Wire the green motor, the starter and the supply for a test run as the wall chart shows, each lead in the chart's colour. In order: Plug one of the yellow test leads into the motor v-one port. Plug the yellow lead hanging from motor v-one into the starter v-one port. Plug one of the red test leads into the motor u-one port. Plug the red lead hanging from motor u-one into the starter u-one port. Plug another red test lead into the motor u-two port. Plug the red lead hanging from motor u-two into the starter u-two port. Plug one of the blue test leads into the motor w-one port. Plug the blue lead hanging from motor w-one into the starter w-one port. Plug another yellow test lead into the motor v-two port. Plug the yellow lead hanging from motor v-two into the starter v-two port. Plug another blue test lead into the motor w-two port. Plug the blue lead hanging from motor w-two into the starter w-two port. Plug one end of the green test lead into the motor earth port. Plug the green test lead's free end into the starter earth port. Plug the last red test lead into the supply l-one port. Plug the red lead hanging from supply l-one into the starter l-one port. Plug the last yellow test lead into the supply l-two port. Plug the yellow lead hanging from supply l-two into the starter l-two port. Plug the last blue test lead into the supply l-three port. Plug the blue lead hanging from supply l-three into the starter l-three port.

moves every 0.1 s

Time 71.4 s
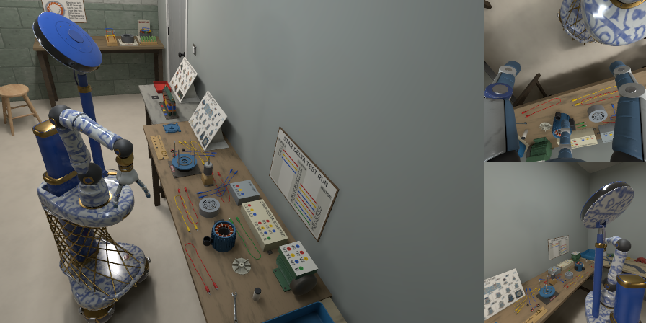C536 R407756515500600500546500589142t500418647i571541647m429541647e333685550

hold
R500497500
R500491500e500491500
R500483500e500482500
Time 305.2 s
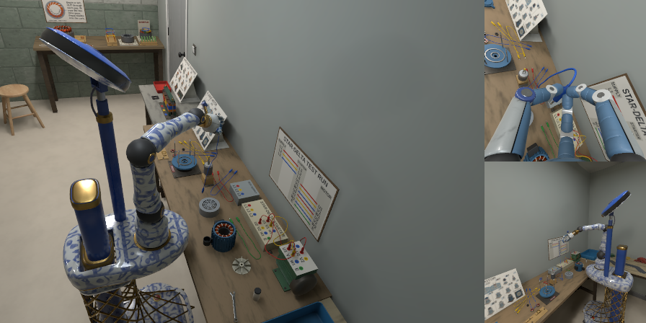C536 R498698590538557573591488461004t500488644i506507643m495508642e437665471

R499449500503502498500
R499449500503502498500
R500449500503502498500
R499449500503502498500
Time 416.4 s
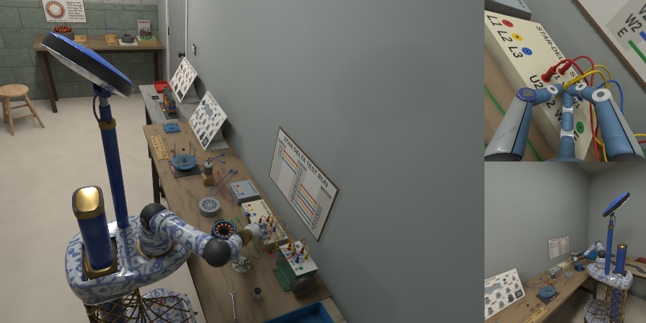C536 R567809531558536573581486442003t500489645i508506644m498507643e509733428

hold
Rt500524484i474483477m522483478
R500502500t500518490i480487485m515487486
R500500500497500502500t500504498i495496497m501496498
R500499501488499507500t500495501i506502502m489503503
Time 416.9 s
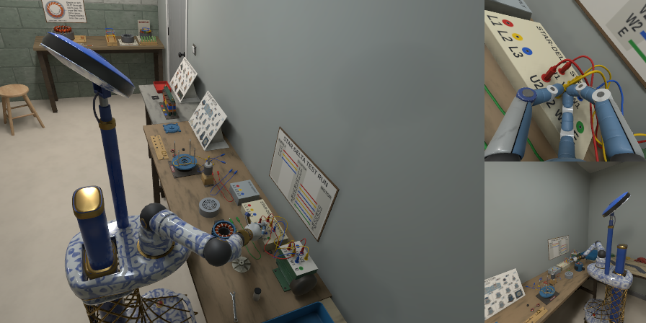C536 R567809530558538572581486443003t500488645i508506644m497507643e509731428

R501498502479498512500t500493502i508503503m488503504
R502496503474498515500t500493502i507503503m490503503
R502494503473498516500t500496501i506502502
R502493503473497517500t500499500i504500501
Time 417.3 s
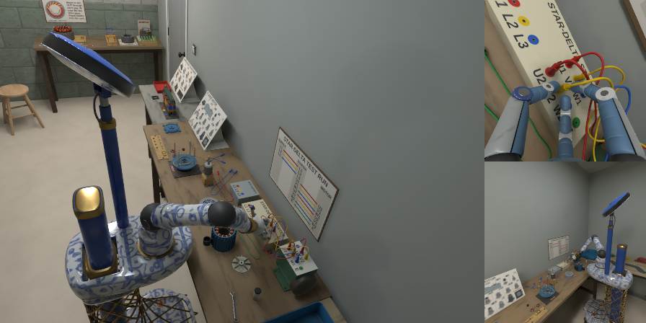C536 R567809531545569557585485450020t500481647i516510647m485509646e509703452

R503492504473497517500t500501499i501500500
R503491504473497517500t500501500i499499500
R503491505474497517500
R504492504474496518500
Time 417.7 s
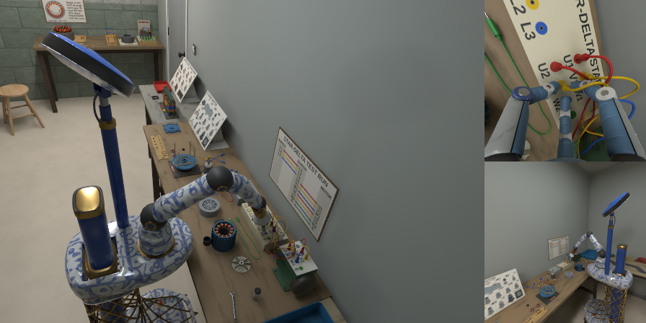C536 R568807532523593530591491460020t500482647i515509647m485509646e505691481

R504493504475496517500e506514545
R502496503483498510500
Ri501500500
R500499500498500501500
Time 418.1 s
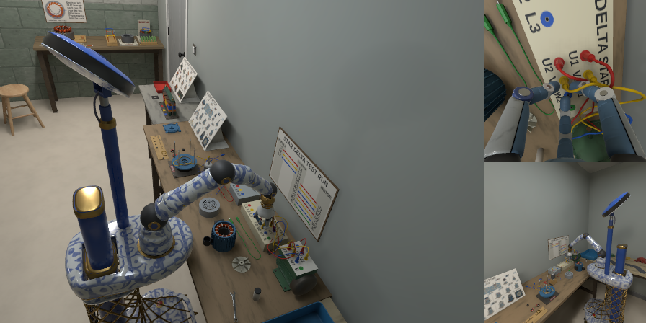C536 R568805532507599508593497464019t500482647i514508646m485509646e506695493

hold
Ri502501500
Rt500503499i500499500m502499500
Rt500506500i497498501m504497500
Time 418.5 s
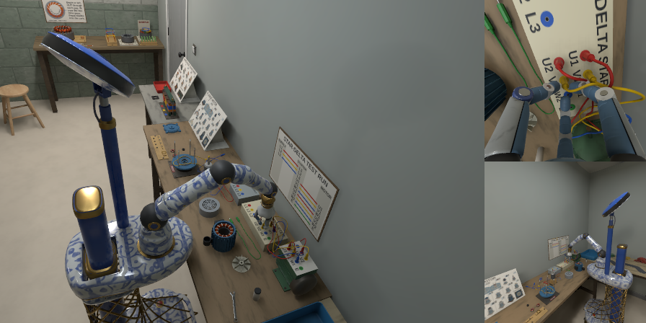C536 R568805532506600508593497465018t500482647i514508646m485509646e507695493

Ri497498501
Rt500505500i497498500m504497500
Rt500503499i497498499m503498499
Rt500506497i492495496m507496496
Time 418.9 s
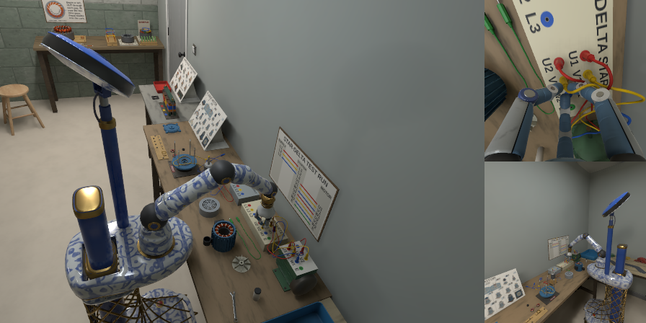C536 R568805532506600508593497465008t500488647i511506647m489506646e507695493

Rt500506497m507496496
R500497500
R501493501t500506498i493495496m503498499
R501496501t500506497i492494495m504498498
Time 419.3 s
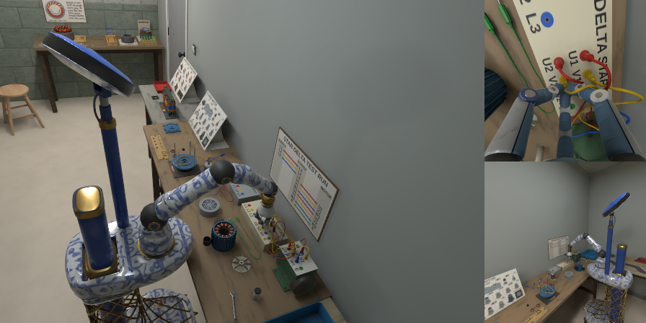C536 R568804532506600508593497465002t500489646i508506646m495503643e506695493

R500502501t500507497i492494495m505498498
R500507500t500504498i495496497m502499499
R500510500
R500512500t500505498i495495497m503499499
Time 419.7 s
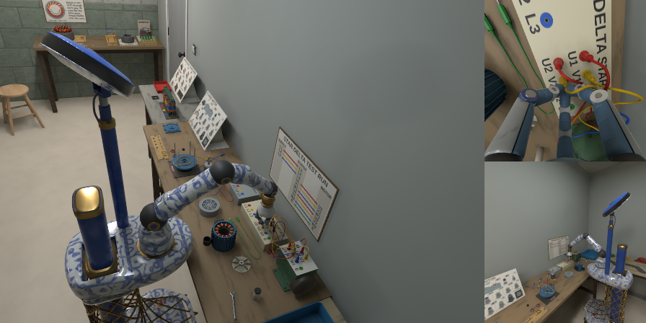C536 R568805533507599508593497465000t500491645i507506645m494503644e507695493

R500514500t500506498i494494497m505498498
R500514500t500507497i493493496m506497497
Ri492493495m507497496
Rt500508497i491492495m507496496
Rt500509496i490491494m508496495
Ri489491494
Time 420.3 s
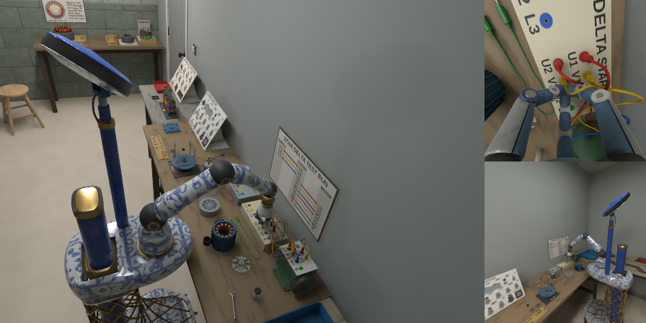C536 R568805533507599509593496465000t500492645i506507644m495502644e507696493

R500508500t500504498i494494497m504498497
R500500500t500494500i505500501m493504501
R501488500t500487502i513504503m486508503
R500474501499499500500t500486502i514505503m486508504
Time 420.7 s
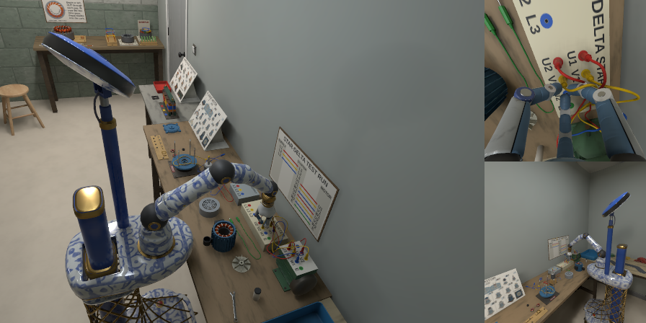C536 R568802533506600508594497465015t500483646i512508645m487507645e506695493

R497460504499494499500i513506502m490506502
R495456508499487499500t500497500i510504501
R494468515498478500500i505502500m498501500
R492485522496470500500i499500500
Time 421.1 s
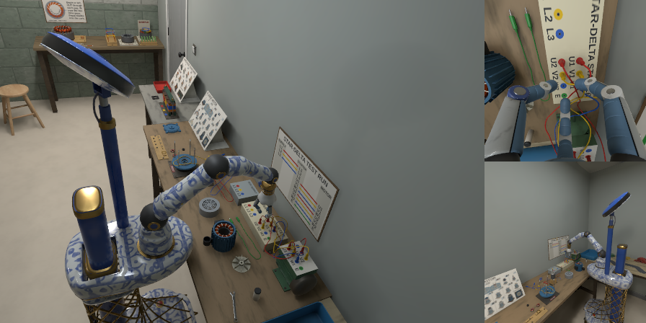C536 R566787537506600507599495488032t500477647i523513647m480511646e501689492

R491498526496466500500i497499500
R491503527496465501500
R491505527497465501500e510514508
R491506527497465501500
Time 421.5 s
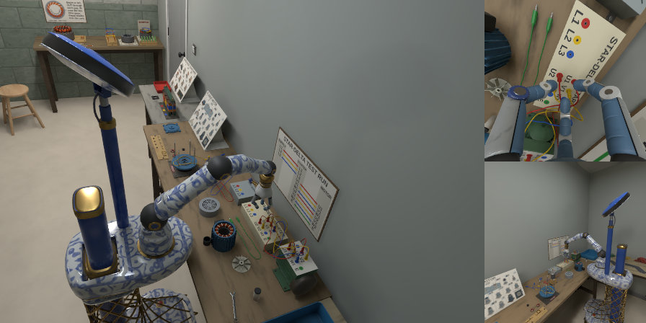C536 R562788549502600504592497539030t500477647i520512647m480511646e503693496

R491506526497465501500
R490506527498465501500
R491506527498465501500
R491505526498466501500
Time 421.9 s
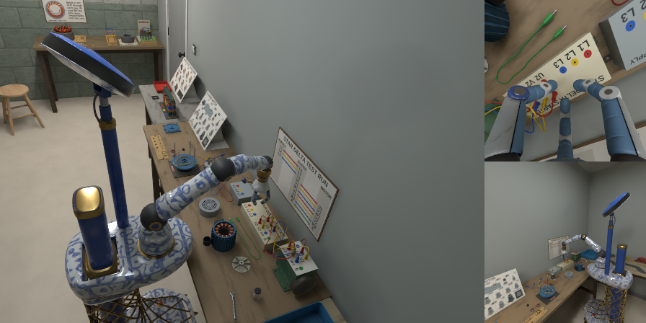C536 R559790558500600501566500575030t500477647i520512647m480511646e507699502

R491505527498465501500
R490505527499465502500
R491506526499465502500
R491506525500465501500
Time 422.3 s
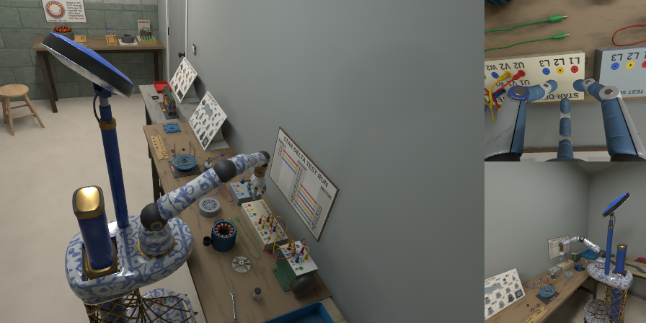C536 R554793571498600498515503599030t500477647i520512647m480511646e509706509

R491505525500465501500
R491504525500466501500
R492505525501465501500
R492505523501465501500
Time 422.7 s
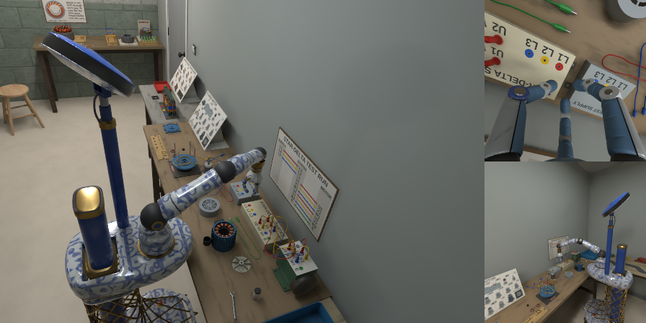C536 R551794580497600497470502595030t500477647i520512647m480511646e509713516

R492505522502465500500
R492505523502465500500e499514511
R492504522502465499500e500514511
R492504521502466499500
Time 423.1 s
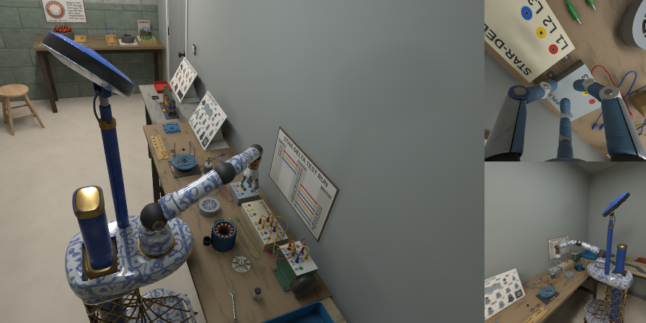C536 R548797590499600498423500564030t500477647i520512647m480511646e509719521

R493503518502472499500
R495502513501479499500
R498501507501488499500
R499501502
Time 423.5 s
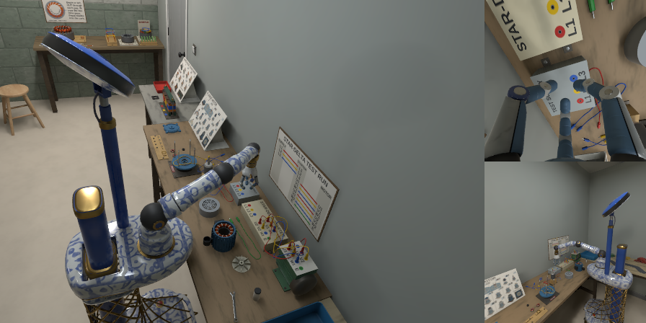C536 R546798595500600499409500541030t500477647i520512647m480511646e508722525

hold
hold
hold
B500503500
B500510500
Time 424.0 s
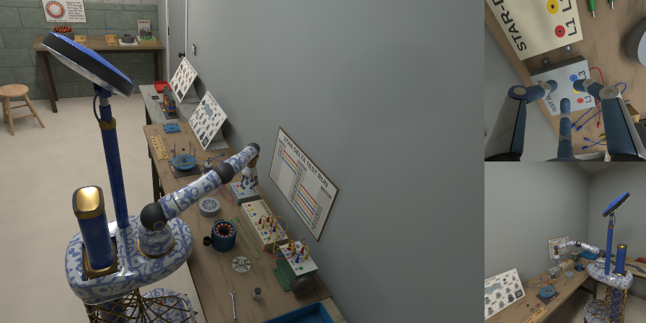C536 R546798596500600500409500542030t500477647i520512647m480511646e508722525

B500518500
B500526500
B500533500
B501539500
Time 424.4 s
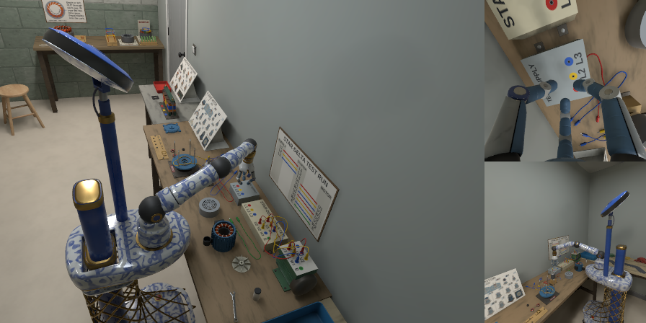C536 R541798607500600500409500542030t500477647i520512647m480511646e504722534

B501544500
B501548500
B500551500
B500553500
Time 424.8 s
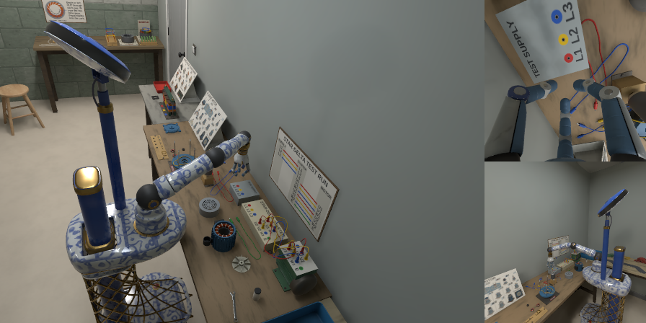C536 R533798626500600500409500542030t500477647i520512647m480511646e496722552

B500554500
B501553500
B501550500
B501546500
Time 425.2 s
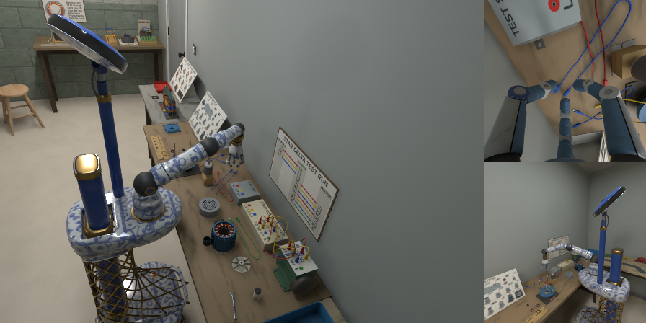C536 R525798646500600499409500542030t500477647i520512647m480511646e488722573

B500541500
B500536500
B500530500
B500522500
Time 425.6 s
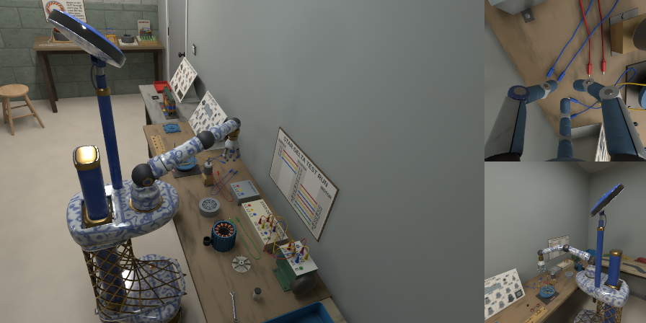C536 R520798658500600499409500542030t500477647i520512647m480511646e482722587

B500514500
hold
hold
hold
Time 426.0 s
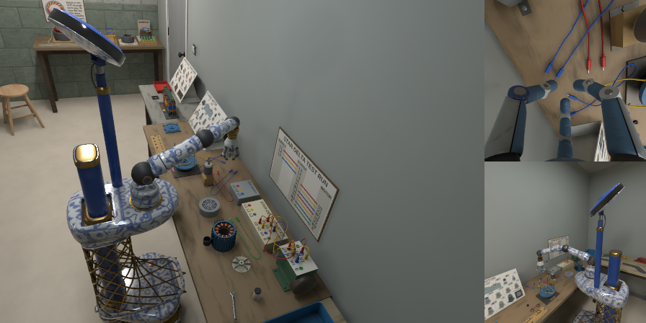C536 R519798661500600500409500542030t500477647i520512647m480511646e480722590

hold
hold
R499518501
R498534502501500500500
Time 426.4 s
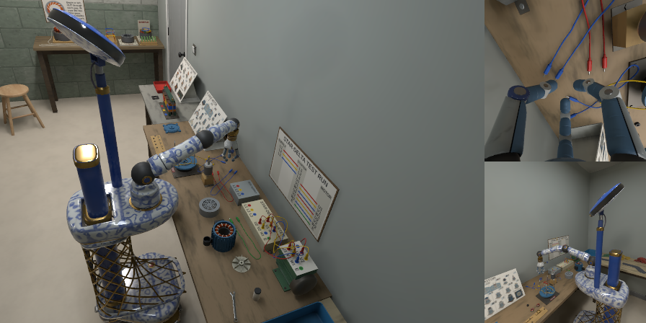C536 R518803661500600499409500542030t500477647i520512647m480511646e481723591

R499528503
hold
hold
hold
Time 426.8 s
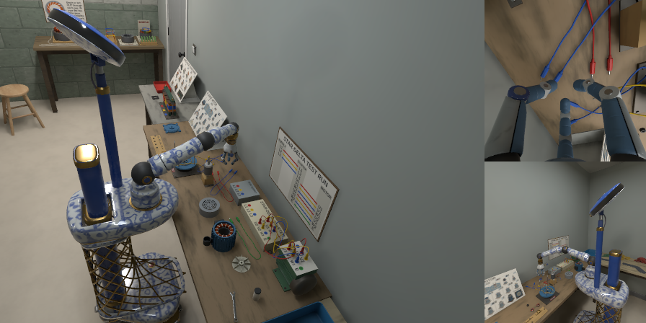C536 R518807662500600500409500542030t500477647i520512647m480511646e481726591

R502511501500499500500
R505521502
R506527504500499500500
R505526504500499500500
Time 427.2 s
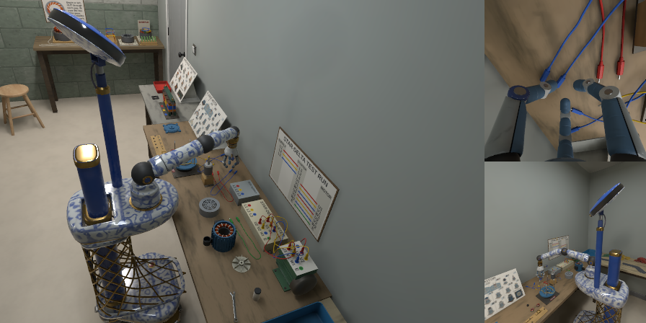C536 R520816663500600500409500541030t500477647i520512647m480511646e481732593

R503525502
R501524501
R500520500
R500516500
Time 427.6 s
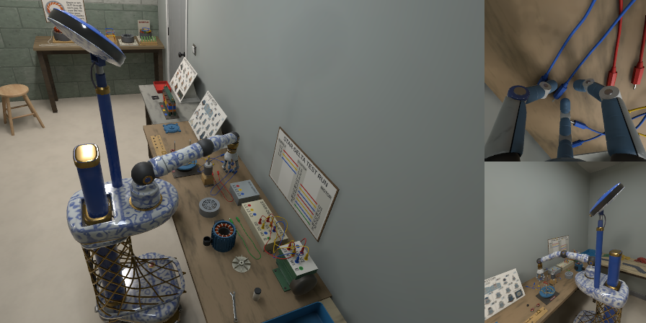C536 R521825663500600500408500540030t500477647i520512647m480511646e481739596

R500512500
R500509500
R500509500500499500500
hold
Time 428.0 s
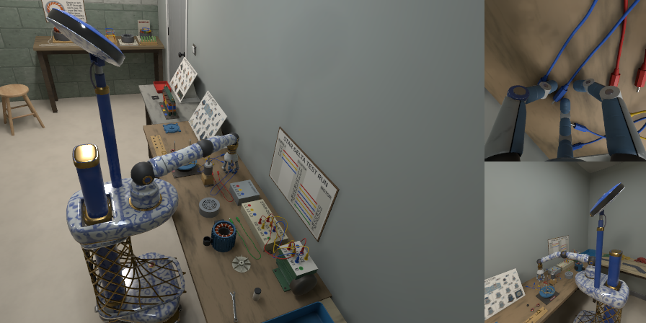C536 R521826663500600500408500540029t500477646i520512646m480511646e481740596

R500509500
Rt500504499i495497498m505497498
Rt500509497i488493495m512493495
R502510499t500518492i478487488m522487488
R501509500t500524486i472483479m528484479
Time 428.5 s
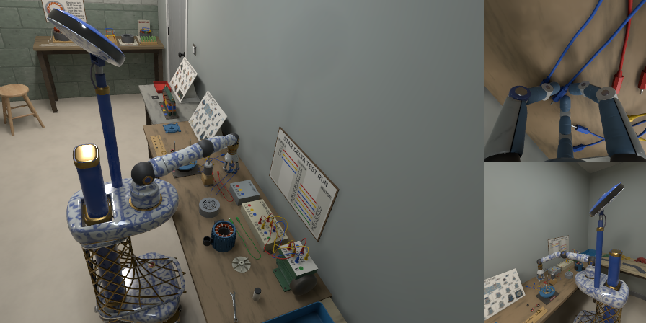C536 R522827663501600500408501540015t500482644i512508643m488507643e481741596

R499507500t500519490i480488486m520488485
Rt500514494i488491492m512491492
R498505501t500513495i489492493m510491493
Rt500512495i489492493
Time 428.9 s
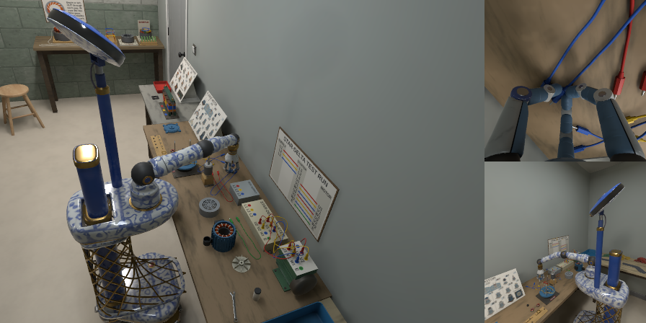C536 R522827663501600500408501540005t500486642i507506641m495506640e481741596

Rt500511496i490493494m509492494
Rt500509497i493494496m506494496
R498505500t500511496i491493495m508493495
R498500500t500519490i481488486m517487486
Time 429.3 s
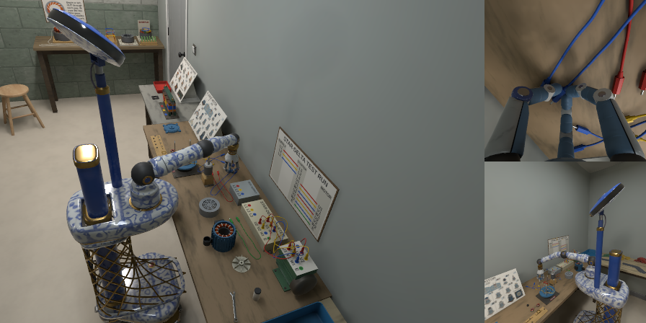C536 R522827663501600500408501540005t500485643i507506641m494506641e481741596

R498493500t500522488i479486483m520486483
R499486500t500523487i478486482m521485482
R500481500t500517491i484489488m516488488
R500478500t500515493i487490491m513489490
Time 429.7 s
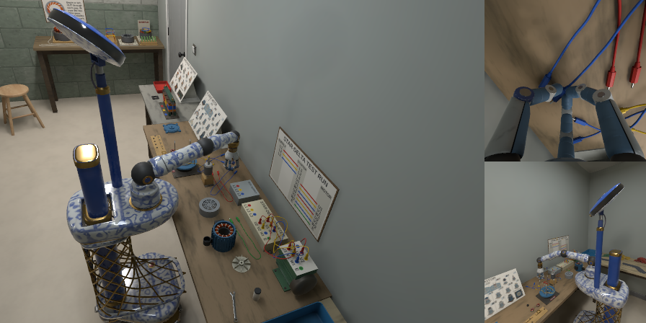C536 R521822663500600500408500539004t500487644i506506641m495506642e481737595

R500477500t500515492
R500484500i486489490m514489490
hold
hold
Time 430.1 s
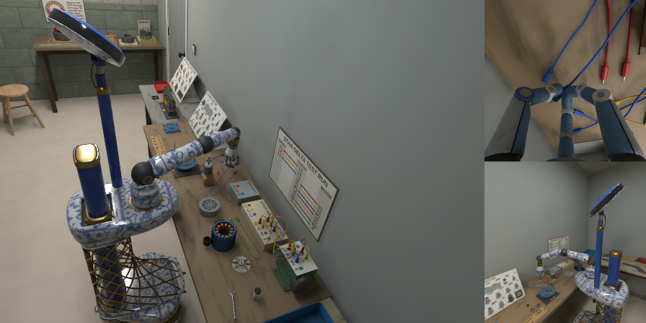C536 R521816663500600500408500539004t500486644i506506642m495506642e481734595

hold
R499487498500502499500
R498475495501506499500e503478489
R494468487501516498500t500517492i485489489m514488489e505466478
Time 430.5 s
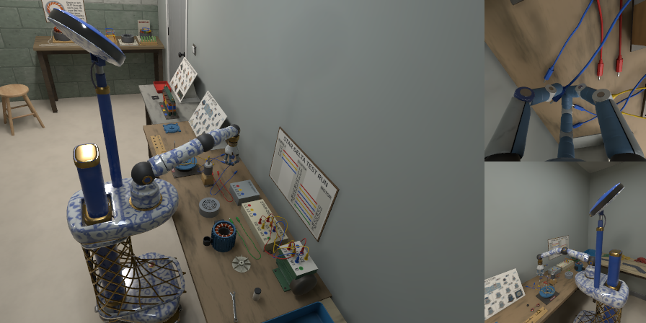C536 R521810661501600501411501545004t500486645i506506642m495506642e481729593

R491468478502526497500t500515492i486490490m513489490e503454471
R488469473502531497500t500518491i484488488m515488488e498450469
R487472470502533498500t500520488i481487485m518486485
R487475470503535498500t500522486i479485482m521485482
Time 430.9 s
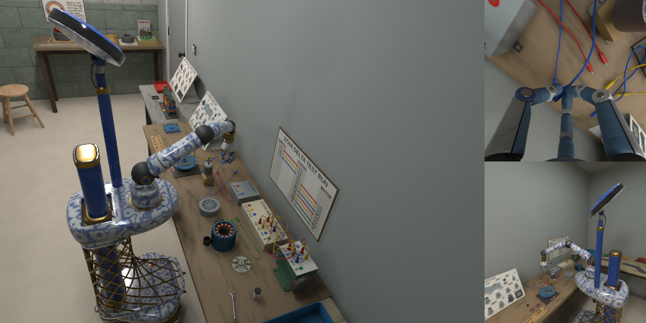C536 R516797651507600503440502580004t500487645i506506642m495506643e481710580

R488476469504535498500
R487476470504535498500t500522487
R487477470504535498500i479485483
R487477471504534498500
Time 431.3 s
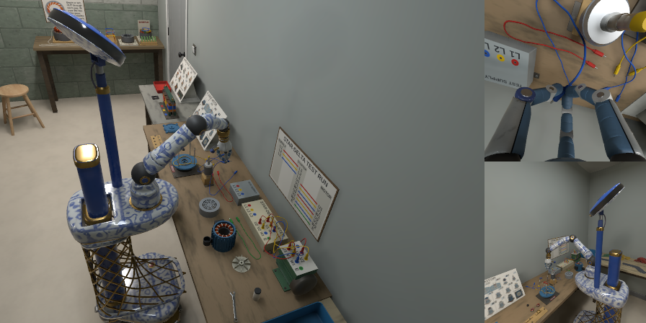C536 R511787639514599504486498599004t500487645i506506642m495507643e472692571

R488476470505534498500
R488476471506534499500
R487476471507535499500
R488475472508534498500
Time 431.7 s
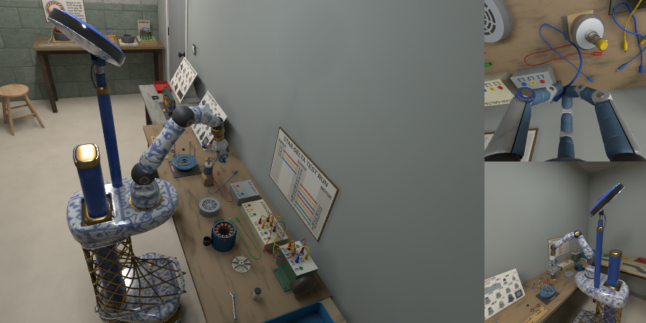C536 R506777627519598506534488593004t500487645i506506643m495507643e458678563

R489473474509533497500
R490471477510533497500
R491470479512532497500
R493469482514531496500
